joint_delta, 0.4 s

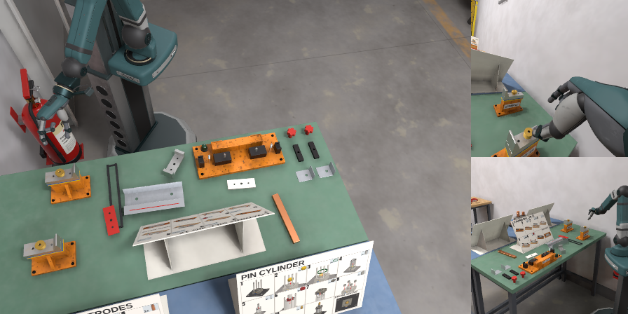R joints 88 4 128 -17 27, 106 -551 255, 29 -49 -82, -33 -86 40, 39, tips 15 9 125, 15 84 126, 7 43 74. Torso joints 612. Base. Camera 841 -922 1259, -15 49 -86, 91 41 7

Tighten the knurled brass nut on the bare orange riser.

R499498502498496501t500499499i499500500m500501499 B500500500
